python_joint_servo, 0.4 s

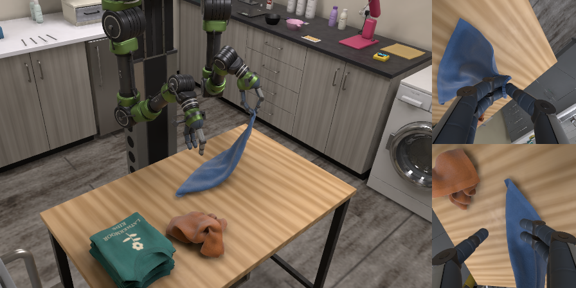R joints -14 -6 141 -19 -86 -161, 453 -171 1013, 21 -1 -98, -96 19 -21, 50, tips 0 -34 146, 12 33 147, -12 33 147. L joints -31 -5 147 -47 -95 -130, 439 133 1065, 42 -2 -91, 72 62 31, 0, tips 0 9 146, 12 -6 147, -12 -6 148. Torso joints 637. Base. Camera 1392 -951 1851, -61 57 -56, 66 75 5
right.servo_j([-0.252, -0.110, 2.468, -0.327, -1.497, -2.814])
right.gripper.move(0.050)
right.move_thumb(0.000, -0.034, 0.146)
right.move_index(0.012, 0.033, 0.147)
right.move_middle(-0.012, 0.033, 0.147)
left.servo_j([-0.535, -0.091, 2.558, -0.816, -1.655, -2.268])
left.gripper.move(0.000)
left.move_thumb(0.000, 0.009, 0.146)
left.move_index(0.012, -0.006, 0.147)
left.move_middle(-0.012, -0.006, 0.148)
torso.move(0.637)
base.move(0.000, 0.000, 0.000)

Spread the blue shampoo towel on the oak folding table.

right.gripper.move(0.051)
right.move_thumb(0.000, -0.035, 0.145)
right.move_index(0.012, 0.033, 0.146)
left.servo_j([-0.447, -0.062, 2.451, -0.704, -1.571, -2.330])
left.move_thumb(0.000, -0.009, 0.138)
left.move_index(0.012, 0.007, 0.141)
left.move_middle(-0.012, 0.009, 0.141)
